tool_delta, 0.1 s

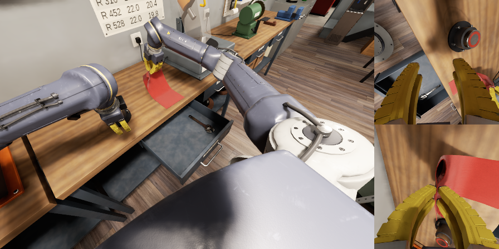R -204 438 734, -30 92 26, 68 40 -62, 1. L -261 414 339, -19 93 33, -47 -38 80, 67. Camera 1477, 0 79 61, 100 0 0

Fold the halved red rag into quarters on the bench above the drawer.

R500463520501501500499 L500500500500500500499
